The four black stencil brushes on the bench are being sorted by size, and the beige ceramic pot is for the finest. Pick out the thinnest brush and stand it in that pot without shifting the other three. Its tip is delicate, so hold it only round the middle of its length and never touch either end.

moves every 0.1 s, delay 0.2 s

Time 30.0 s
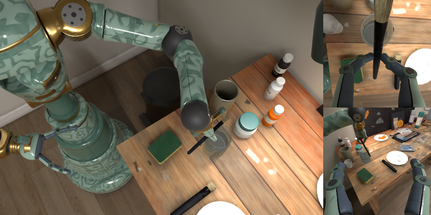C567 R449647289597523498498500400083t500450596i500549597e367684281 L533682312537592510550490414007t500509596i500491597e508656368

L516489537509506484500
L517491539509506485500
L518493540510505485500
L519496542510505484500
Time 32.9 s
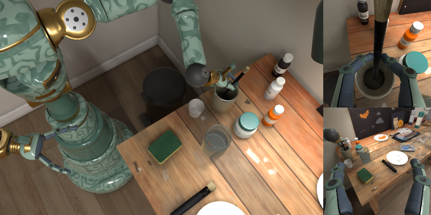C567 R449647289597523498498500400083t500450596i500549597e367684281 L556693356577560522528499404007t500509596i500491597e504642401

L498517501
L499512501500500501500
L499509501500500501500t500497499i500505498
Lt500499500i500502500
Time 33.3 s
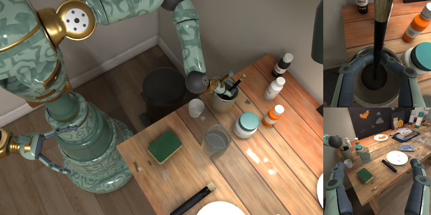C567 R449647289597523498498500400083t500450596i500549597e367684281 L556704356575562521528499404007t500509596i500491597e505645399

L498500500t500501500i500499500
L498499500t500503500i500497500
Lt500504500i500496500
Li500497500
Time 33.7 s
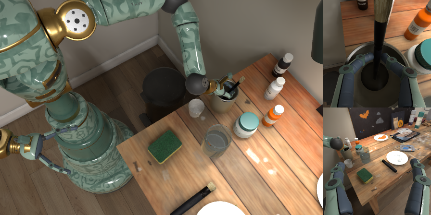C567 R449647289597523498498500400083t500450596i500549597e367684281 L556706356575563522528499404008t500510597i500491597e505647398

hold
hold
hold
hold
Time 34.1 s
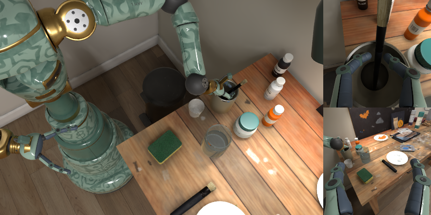C567 R449647289597523498498500400083t500450596i500549597e367684281 L556706356575563521528499404016t500514597i500487597e505647398

L495494499
L492489498
L489484498
L486481497t500505500i500494500
L482478495t500517500i500482500
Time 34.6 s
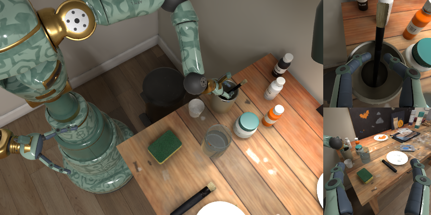C567 R449647289597523498498500400083t500450596i500549597e367684281 L554704355575563522528499404016t500514597i500487597e505646398

L478477495t500527500i500472500
L472475493t500528500i500470500
L467474491i500479499
L465476491t500509499
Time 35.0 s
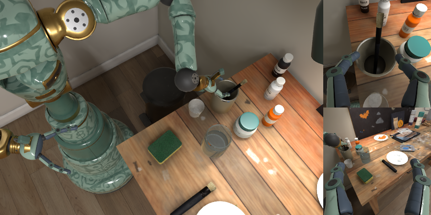C567 R449647289597523498498500400083t500450596i500549597e367684281 L547695353575563521528499404058t500535598i500467598e505642401

L466479492t500503499
L474484494
L483490496
L491495498t500501500
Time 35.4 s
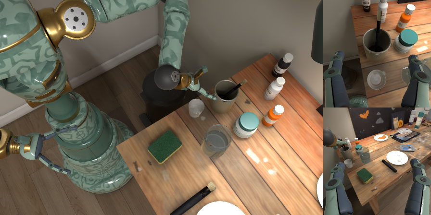C567 R449647289597523498498500400083t500450596i500549597e367684281 L533685349575563521528499404083t500549597i500451597e504641401

hold
hold
hold
hold
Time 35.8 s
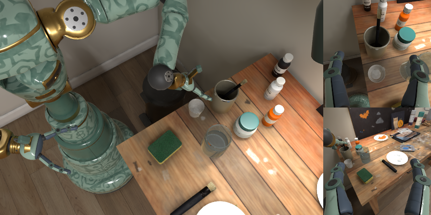C567 R449647289597523498498500400083t500450596i500549597e367684281 L530684348575563521528499404083t500550596i500451597e505642400

hold
hold
hold
hold
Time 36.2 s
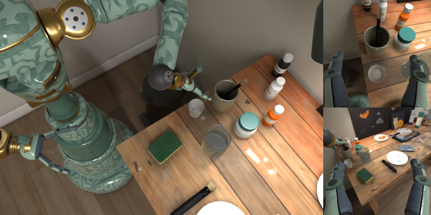C567 R449647289597523498498500400083t500450596i500549597e367684281 L530684348575563521528499404083t500550597i500451597e505642400

hold
hold
hold
hold
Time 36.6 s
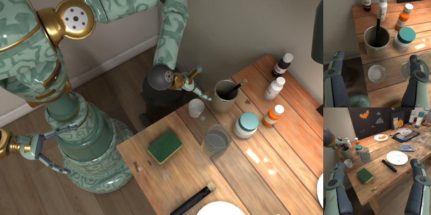C567 R449647289597523498498500400083t500450596i500549597e367684281 L530684348575563521528499404083t500550597i500451597e505642400

done
